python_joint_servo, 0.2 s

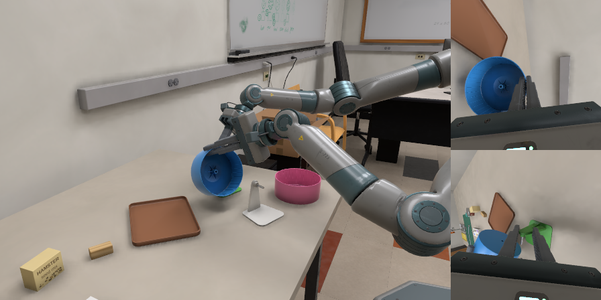R joints 68 -8 -41 37 -119 63 53, 842 163 87, 27 62 -73, -34 -65 -68, 33. L joints 40 38 -30 102 29 -54 116, 821 289 172, 90 -20 -40, 40 -5 92, 4. Torso joints 680. Camera 493 1130 487, 30 -90 -33, -95 -31 -1
right.servo_j([1.183, -0.144, -0.721, 0.646, -2.071, 1.106, 0.928])
right.gripper.move(0.033)
left.servo_j([0.696, 0.667, -0.515, 1.777, 0.511, -0.936, 2.028])
left.gripper.move(0.004)
torso.move(0.680)

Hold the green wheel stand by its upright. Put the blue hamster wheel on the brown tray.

right.servo_j([1.179, -0.145, -0.719, 0.639, -2.069, 1.099, 0.920])
right.gripper.move(0.028)
left.servo_j([0.841, 0.715, -0.627, 1.662, 0.701, -0.970, 1.795])
left.gripper.move(0.000)
